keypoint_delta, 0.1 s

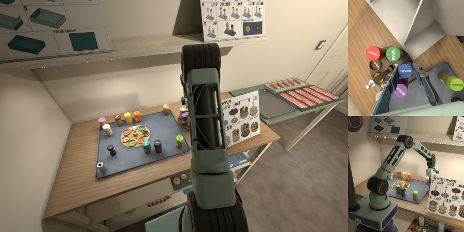R 121 602 634, 18 98 0, 1 0 -100, 45. Base. Head -20 43. Camera 1577, 0 68 74, 100 0 0

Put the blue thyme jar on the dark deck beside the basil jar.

R500500500500501508500500492 B500500500 E500500
